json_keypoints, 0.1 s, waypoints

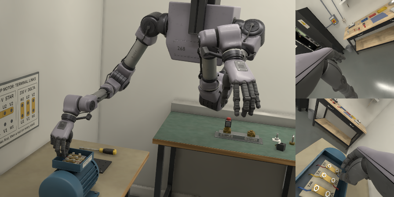R 419 -434 227, 0 0 -100, 99 13 0, 13, tips 15 33 124, 22 61 125, 5 61 125, -11 40 66, -27 37 59. L 565 263 599, 0 0 -100, -80 -61 0, 96, tips 15 12 123, 26 -105 124, 5 -106 125, -16 -106 122, -40 -102 103. Base. Camera 1638 436 883, -89 -37 -26, -40 91 7
{"right": {"points": [419.5, -433.3, 347.2, 402.7, -435.9, 227.3, 435.3, -431.6, 227.1], "thumb": [15.0, 33.1, 124.2], "index": [21.7, 61.0, 124.6], "middle": [5.0, 61.1, 124.8], "ring": [-11.3, 40.4, 65.9], "little": [-27.0, 37.3, 59.4]}, "left": {"points": [564.4, 263.1, 719.4, 518.4, 228.0, 599.3, 610.7, 298.2, 599.4], "thumb": [15.0, 12.0, 123.1], "index": [25.9, -105.4, 124.4], "middle": [5.0, -106.2, 125.3], "ring": [-16.1, -106.3, 121.7], "little": [-39.7, -102.0, 103.2]}, "base": [0.0, 0.0, 0.000]}

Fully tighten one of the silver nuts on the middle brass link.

{"right": {"points": [387.4, -425.6, 346.8, 372.9, -432.1, 226.8, 401.6, -418.4, 226.8], "thumb": [13.3, 33.1, 124.2], "index": [21.4, 60.6, 124.6], "middle": [5.0, 61.2, 124.8], "ring": [-11.5, 40.2, 65.3], "little": [-27.2, 37.3, 59.4]}, "left": {"points": [564.2, 262.9, 719.0, 518.2, 227.7, 598.9, 610.5, 297.9, 599.0]}, "base": [-0.4, 0.0, 0.000]}
